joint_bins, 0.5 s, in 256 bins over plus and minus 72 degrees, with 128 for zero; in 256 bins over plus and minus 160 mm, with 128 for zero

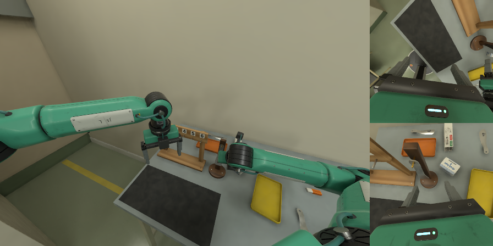R joints 32 68 -41 140 -146 99 -94, 474 -368 184, 53 -30 -79, -51 -86 -1, 69. L joints 102 9 -91 98 -78 89 -92, 496 -76 299, 0 0 -100, 0 -100 0, 110. Torso joints 704. Base. Camera 139 -33 675, 79 -28 -54, -34 -94 0

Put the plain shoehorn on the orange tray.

154 114 82 121 100 141 154 160 128 128 128 128 128 128 128 255 128 128 128 128
